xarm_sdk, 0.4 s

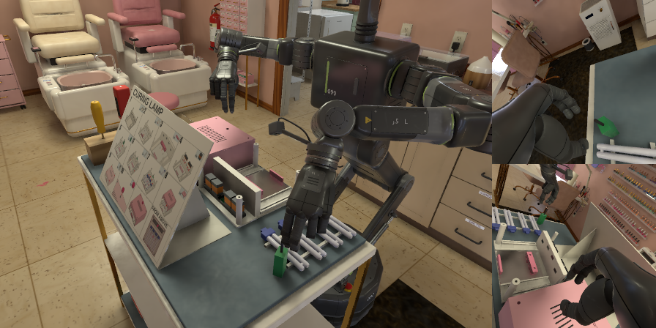R 439 -144 205, 13 22 -97, 70 67 25, 33, tips 15 23 124, 24 71 126, 6 71 125, -10 40 66, -21 39 60. L 610 311 135, 0 0 -100, -89 -46 0, 40, tips 15 -19 124, 23 -75 125, 6 -74 125, -10 -40 66, -21 -39 60. Base. Camera 979 608 577, -53 -66 -53, -79 62 2
right.set_servo_cartesian([439.4, -143.8, 205.2, 165.6, -3.7, 134.7])
right.set_gripper_position(291)
right.move_thumb(15.2, 23.0, 124.4)
right.move_index(24.1, 70.7, 125.5)
right.move_middle(6.1, 71.0, 125.2)
right.move_ring(-9.8, 39.9, 66.4)
right.move_little(-21.3, 39.4, 59.6)
left.set_servo_cartesian([609.6, 310.5, 135.1, 179.7, 0.0, -62.7])
left.set_gripper_position(356)
left.move_thumb(15.0, -19.2, 124.3)
left.move_index(23.5, -74.6, 125.2)
left.move_middle(6.4, -74.1, 125.2)
left.move_ring(-10.1, -40.2, 66.0)
left.move_little(-21.4, -39.1, 59.5)
base.move(0.0, 0.0, 0.0)

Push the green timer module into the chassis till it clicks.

right.set_servo_cartesian([385.4, -220.8, 203.8, 157.1, -1.1, 150.3])
right.move_thumb(15.3, 23.7, 124.6)
right.move_middle(6.1, 71.1, 125.2)
right.move_ring(-9.9, 40.3, 65.9)
right.move_little(-20.9, 39.4, 59.2)
left.set_servo_cartesian([609.9, 310.2, 135.7, 179.9, 0.0, -62.8])
left.set_gripper_position(354)
left.move_thumb(15.1, -18.9, 124.6)
left.move_index(23.5, -74.3, 125.6)
left.move_middle(6.4, -73.8, 125.3)
left.move_ring(-10.2, -40.5, 66.2)
left.move_little(-20.7, -38.7, 59.6)
base.move(-0.1, 0.0, 0.0)
